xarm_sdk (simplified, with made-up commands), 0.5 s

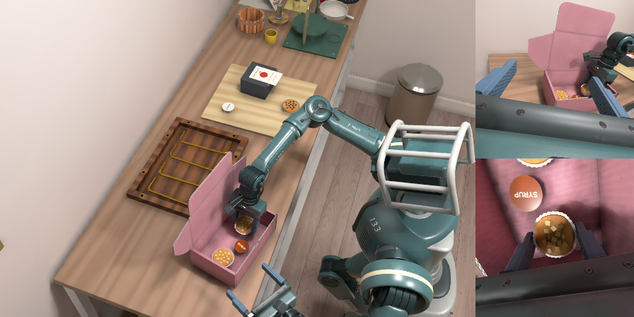R 494 18 44, 5 16 -99, 94 -33 -1, 60. L 423 295 229, 80 -59 -7, -60 -80 -5, 110. Base. Camera 319 869 1436, 14 -62 -77, -97 -23 0
right.set_servo_cartesian([494.1, 17.8, 43.6, -179.5, -9.6, 70.7])
right.set_gripper_position(463)
left.set_servo_cartesian([423.4, 294.7, 229.3, -146.0, -85.2, -70.5])
left.set_gripper_position(850)
base.move(0.0, 0.0, 0.0)

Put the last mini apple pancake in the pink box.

right.set_servo_cartesian([494.3, 17.7, 25.9, -179.5, -9.6, 70.7])
right.set_gripper_position(460)
left.set_servo_cartesian([423.4, 294.7, 229.2, -146.1, -85.2, -70.5])
base.move(0.0, -0.1, 0.0)
